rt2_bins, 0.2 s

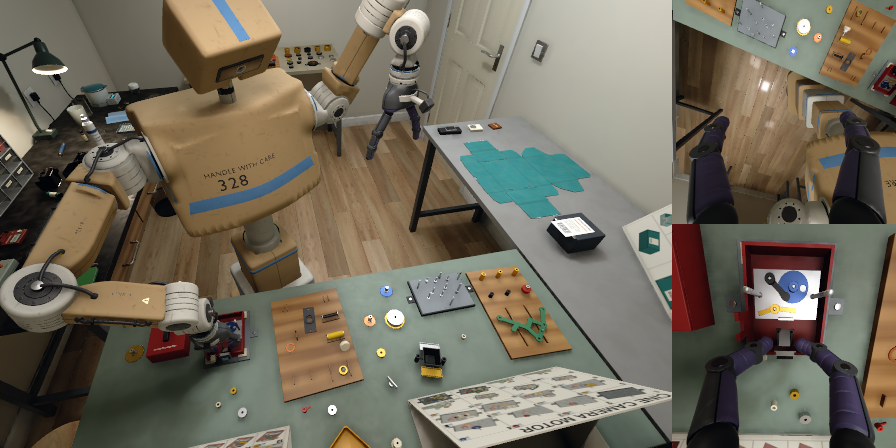R 287 -260 50, -15 7 -99, 42 91 0, 25, tips 0 -21 146, 0 21 146. L 298 282 478, 0 0 -100, 0 -100 0, 126, tips 0 75 146, 0 -74 147. Base. Camera 767 -220 888, -58 40 -71, 58 81 -1

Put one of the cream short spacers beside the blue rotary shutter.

0 128 128 153 128 128 128 204 128 128 128 128 128 128 128 128 128 128 128 128 0 128 128 128 128 128 128 128 128 128
